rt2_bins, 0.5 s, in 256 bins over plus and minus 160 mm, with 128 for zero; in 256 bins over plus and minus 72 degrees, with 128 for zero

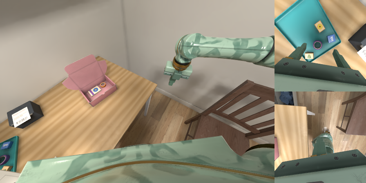R 428 -227 211, 1 0 -100, -39 -92 0, 0. L 186 687 93, 9 19 -98, 93 -37 1, 90. Base. Head -6 57. Camera 135 -8 604, 55 -6 -83, -11 -99 0

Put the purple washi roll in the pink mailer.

0 128 128 128 128 128 128 254 125 132 122 128 128 128 47 128 128 128 128 128
